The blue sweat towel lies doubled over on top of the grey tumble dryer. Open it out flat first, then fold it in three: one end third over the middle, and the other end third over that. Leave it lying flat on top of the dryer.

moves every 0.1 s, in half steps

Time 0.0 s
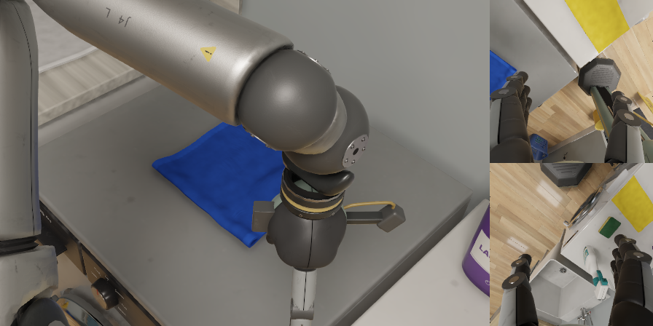C545 R577615258500600500499500600126t500425645i523574647m500574647r477574647e510553217 L522644350499600500500500400126t500576645i523426647m500426647r477426647e451557372

R498498498 L498498498
Li500498499r500498499
R496500498 Li500490495r500490495
R496500496 Li500486493r500486493
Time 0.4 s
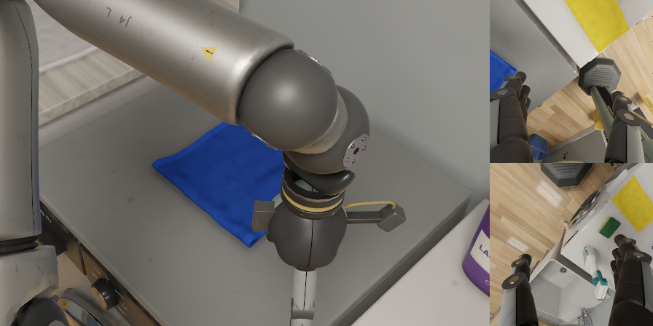C545 R577615258500600499499501600126t500425645i523574647m500574647r477574647e510553218 L522644350499600500500500400126t500576645i523421644m500426647r477421644e451557372

Li500480489r500480489
Li500484491r500484491
Li500487491r500487491
Li500491492r500491492
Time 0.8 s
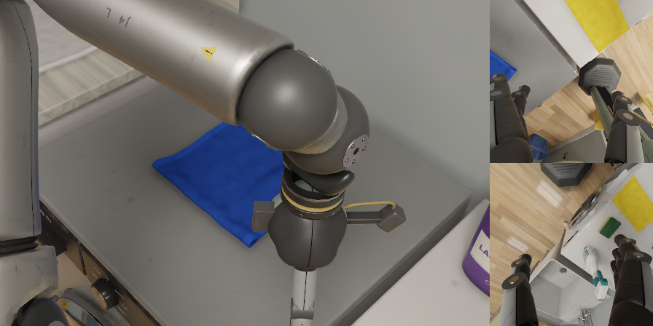C545 R577615258500600500499500600126t500425645i523574647m500574647r477574647e510553217 L522644350499600500500500400126t500576645i523403634m500426647r477403634e451557372

hold
hold
L496500504500496500500t500496500m500504500
L495502516500490500500t500493500m500507500
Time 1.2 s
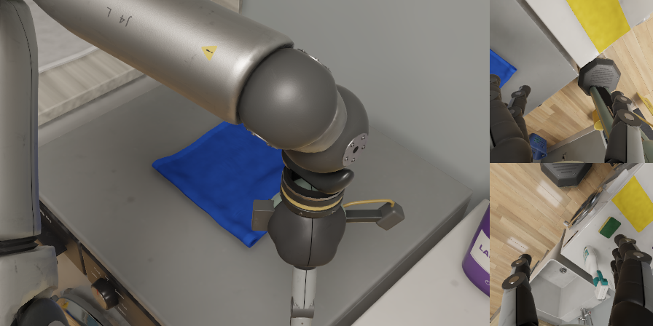C545 R577615258500600500499500600126t500425645i523574647m500574647r477574647e510553218 L522644351499600500503500400126t500574645i523398629m500428647r477398629e451557373

L494506528502482500500t500490500i500499500m500510500r500499500
L493510541502476500500t500489500m500511500
L493510549500470498500t500490500m500511500
L492510555500466498500t500492500m500511500
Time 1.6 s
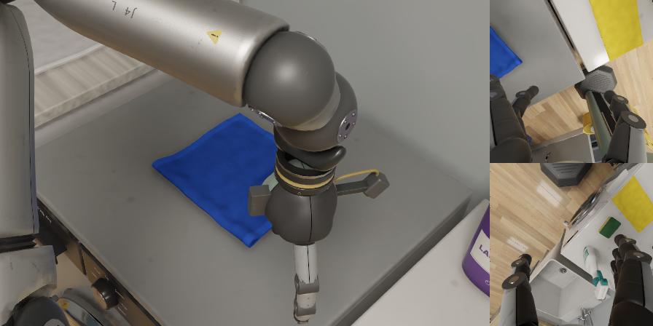C545 R577615258500600500499500600126t500425645i523574647m500574647r477574647e510553218 L522646360500600500519500402106t500563646i523397628m500440647r477397628e448560375

L492512557500466500500t500494500m500511500
L492514557502466500500t500495500m500511500e498494494
L492512559502464500500t500494499m500504500e497486488
L492510559502464500500t500493499m500504500
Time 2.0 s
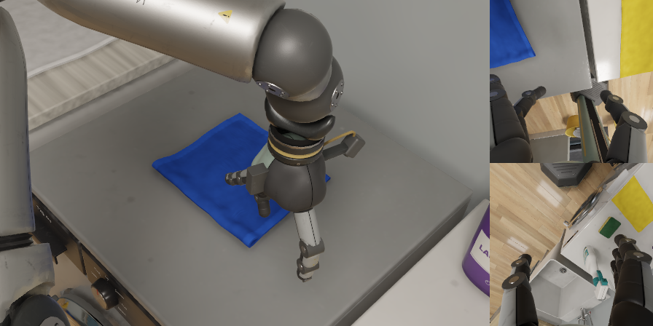C545 R577615258500600500499500600126t500425645i523574647m500574647r477574647e510553217 L520649373500600500545500411088t500557646i523397629m500451647r477397629e446560375

L492512557502466500500t500492499m500503500
L490514559500466500500t500501500m500506500
L490514559500466500500t500491501i500503502m500520498r500503502
L492512559502464500500t500501500i500501500m500500499r500501500
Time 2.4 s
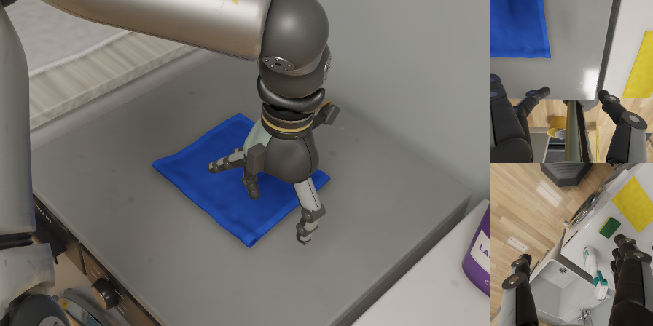C545 R577615258500600499499501600126t500425645i523574647m500574647r477574647e510553217 L519653388500600499569500428071t500551646i523399631m500462646r477399631e446563377

L492512557502466500500t500496500i500500499m500496500r500500499
L492512557502466500500t500498499i500498498r500498498
L492512559502464500500
L490514559502464500500i500500501r500500501
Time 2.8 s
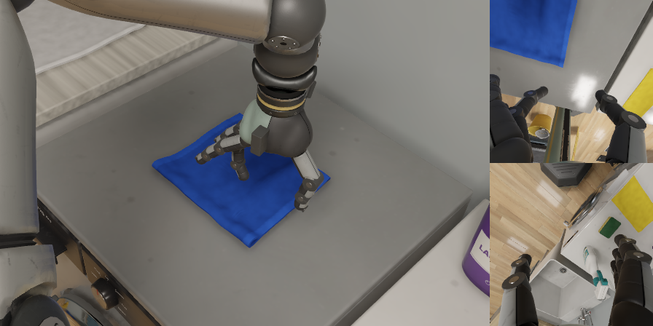C545 R577615258500600500499500600126t500425645i523574647m500574647r477574647e510553217 L518656401500600500586500449076t500548645i523398629m500455647r477398629e447566380

L492514559500466500500i500499500r500499500e520498499
L492512559500466500500e524494498
L492510557502466500500
L492512557502464500500
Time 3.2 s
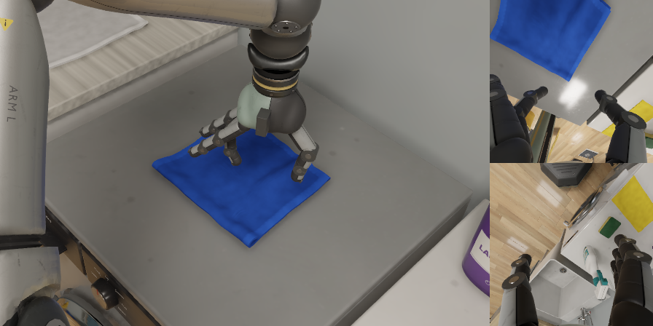C545 R577615258500600500499500600126t500425645i523574647m500574647r477574647e510553217 L516660415500600500597500474076t500547645i523397629m500454647r477397629e451567380

L490512557502464500500
L492512557502466500500
L492512559502466500500
L492512557500466500500
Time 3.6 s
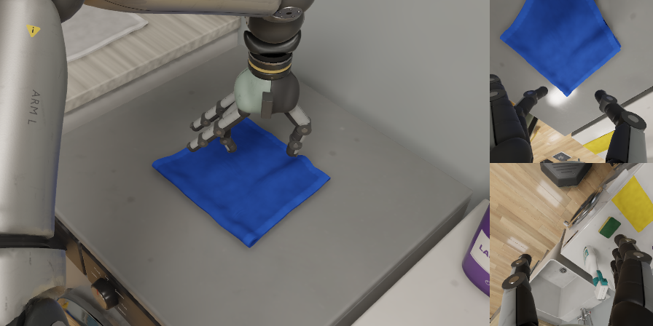C545 R577615258500600500499500600126t500425645i523574647m500574647r477574647e510553217 L515663428500600500600500501076t500548645i523397629m500454647r477397629e455571384

L492512557500464500500
L492512557502464500500
L491510553502468500500
L493508543502474500500
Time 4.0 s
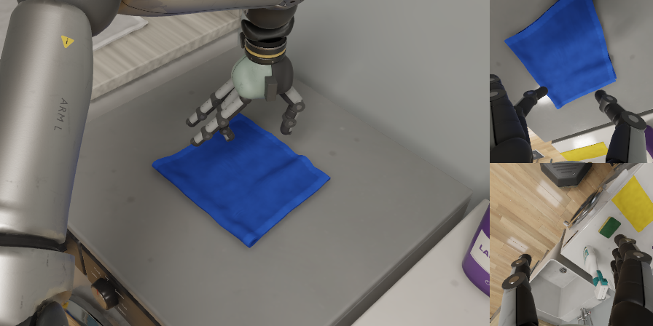C545 R577615258500600500499500600126t500425645i523574647m500574647r477574647e510553217 L514666441500600500597500526076t500548645i523397629m500454647r477397629e462576387

L494506532502480498500
L493504520502486498500
L495500512502492500500
hold
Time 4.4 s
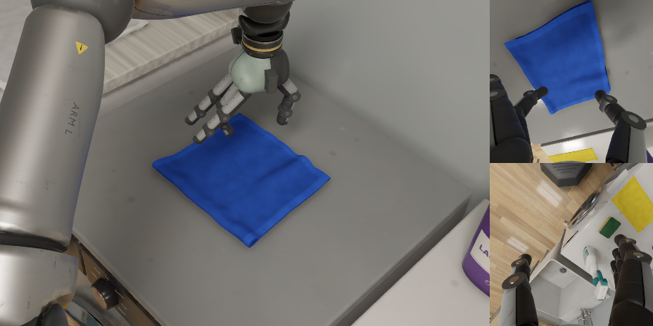C545 R577614258500600500499500600126t500425645i523574647m500574647r477574647e510553217 L513667446500600500594500535076t500548645i523397629m500454647r477397629e464579388

hold
hold
hold
L498496496
L496494494
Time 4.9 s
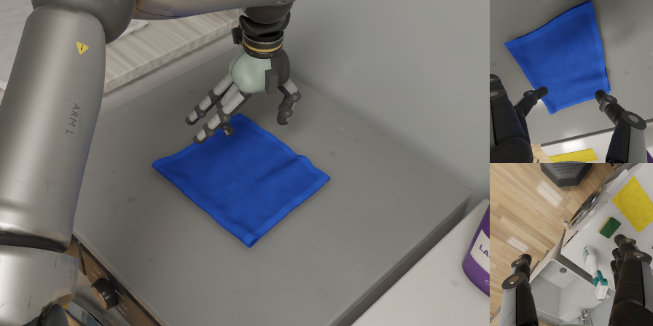C545 R577615258500600500499500600126t500425645i523574647m500574647r477574647e510553217 L513667445500600500594500535076t500548645i523397629m500454647r477397629e465579388

hold
hold
hold
L500514498
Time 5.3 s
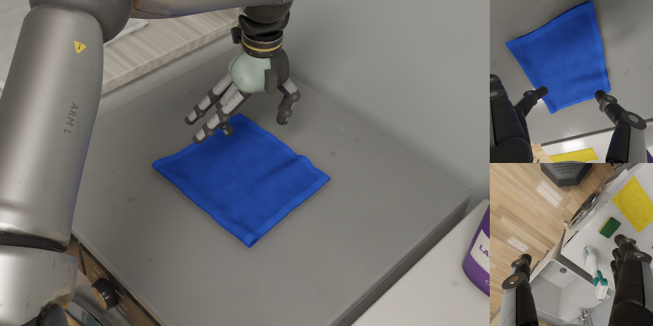C545 R577614258500600500499500600126t500425645i523574647m500574647r477574647e510553217 L513667445500600500594500535076t500548645i523397629m500454647r477397629e464579388

L500534498
L500552498
L500562500
L500562500
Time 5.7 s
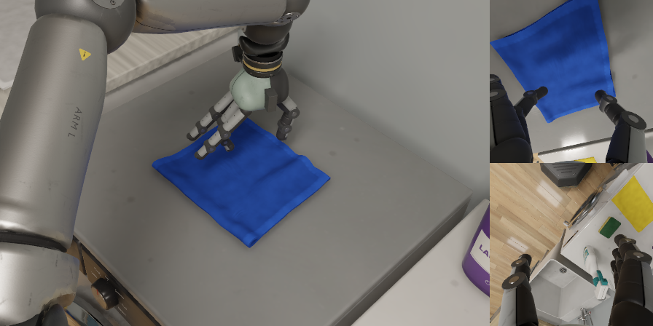C545 R577615258500600500499500600126t500425645i523574647m500574647r477574647e510553217 L514677445500600500594500535076t500548645i523397629m500454647r477397629e464585390

L500554500
L500542498
L500528498
L498512498
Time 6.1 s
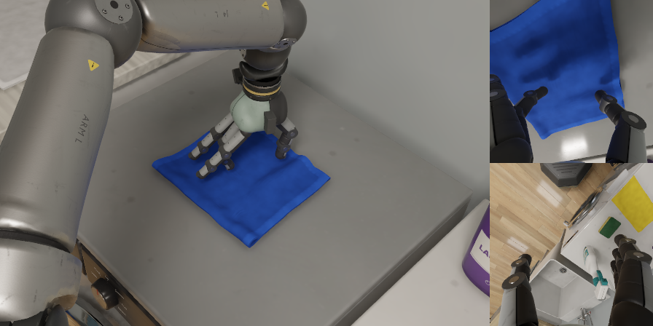C545 R577615258500600500499501600126t500425645i523574647m500574647r477574647e510553217 L514688446500600500594500535076t500548645i523397629m500454647r477397629e465590392

hold
L498496496
hold
hold
L498500498
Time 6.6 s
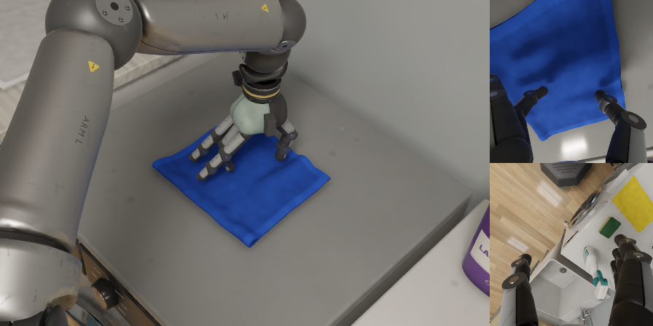C545 R577614258500600500499500600126t500425645i523574647m500574647r477574647e510553217 L514688446500600500594500535076t500548645i523397629m500454647r477397629e465591393

L498506498
L496508496
L496508496
L498506498
